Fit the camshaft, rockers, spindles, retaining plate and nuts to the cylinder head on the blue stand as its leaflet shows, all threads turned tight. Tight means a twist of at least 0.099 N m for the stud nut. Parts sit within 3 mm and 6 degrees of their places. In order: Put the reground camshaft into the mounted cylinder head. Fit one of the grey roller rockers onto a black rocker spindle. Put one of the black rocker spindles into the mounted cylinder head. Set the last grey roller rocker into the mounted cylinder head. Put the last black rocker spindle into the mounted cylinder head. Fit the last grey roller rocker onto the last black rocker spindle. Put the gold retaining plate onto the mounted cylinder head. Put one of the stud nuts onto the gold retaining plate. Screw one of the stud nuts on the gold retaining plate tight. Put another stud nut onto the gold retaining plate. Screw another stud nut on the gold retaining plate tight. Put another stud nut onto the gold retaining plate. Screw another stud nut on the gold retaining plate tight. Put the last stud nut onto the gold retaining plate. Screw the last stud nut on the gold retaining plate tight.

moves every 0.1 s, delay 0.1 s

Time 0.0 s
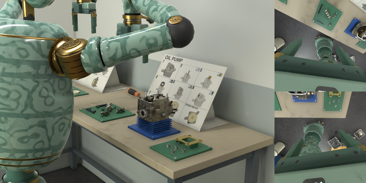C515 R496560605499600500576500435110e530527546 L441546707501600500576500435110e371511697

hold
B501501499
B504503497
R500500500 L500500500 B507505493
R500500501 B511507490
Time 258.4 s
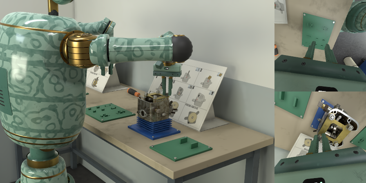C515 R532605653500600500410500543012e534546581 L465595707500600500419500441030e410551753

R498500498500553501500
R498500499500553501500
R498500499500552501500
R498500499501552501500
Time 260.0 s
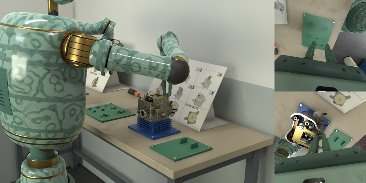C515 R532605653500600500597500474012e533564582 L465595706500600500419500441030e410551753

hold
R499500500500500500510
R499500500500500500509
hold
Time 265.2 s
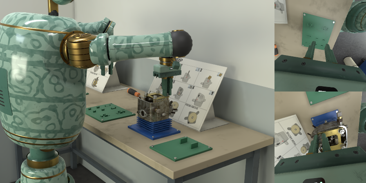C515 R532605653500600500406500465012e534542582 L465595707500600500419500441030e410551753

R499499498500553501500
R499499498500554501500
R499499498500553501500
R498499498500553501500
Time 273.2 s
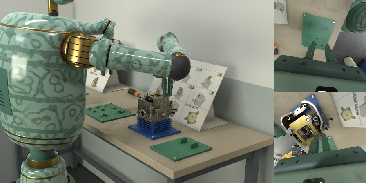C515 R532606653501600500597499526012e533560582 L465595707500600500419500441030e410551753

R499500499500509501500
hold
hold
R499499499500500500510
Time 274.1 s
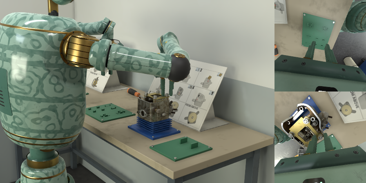C515 R532606653500600501598500518022e533560582 L465595706500600500419500441030e410551753

R500477497500498500500
R500476488500492500500
R501480476500485499518
R502486461499476499500
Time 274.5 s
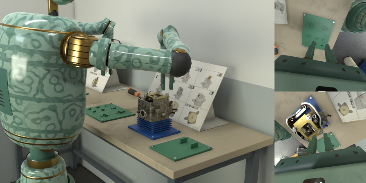C515 R532597650500600501596500527022e534554577 L465595707500600500419500441030e410551753

R503491449499468500500
R503493442499464500500
R503493440499462500500
R502494444499464500500
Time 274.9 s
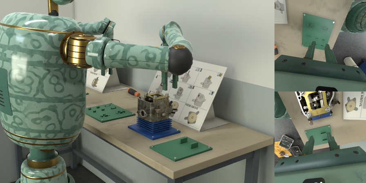C515 R533593627501600501573499569040e529549553 L465595706500600500419500441030e410551753

R502494450499468500500
R502495462499476500500
R502497473499484500500
R501499486499492500500
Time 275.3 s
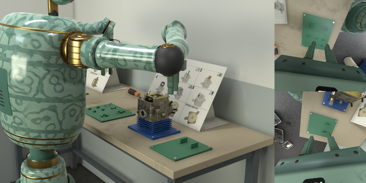C515 R534590607501600501535499594040e521546536 L465595706500600500419500441030e410551753

hold
hold
hold
hold
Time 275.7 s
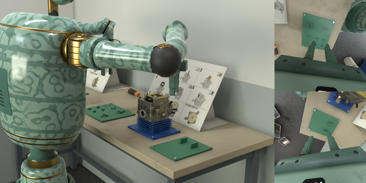C515 R534590606500600500533500594040e520546536 L465595706500600500419500441030e410551753

hold
hold
hold
hold
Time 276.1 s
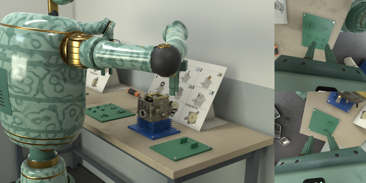C515 R534590606500600500534500594040e520546536 L465595706500600500419500441030e410551753

hold
hold
hold
hold
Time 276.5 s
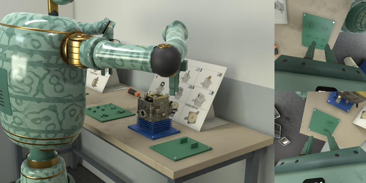C515 R534590606500600500534500594040e520546536 L465595706500600500419500441030e410551753

done
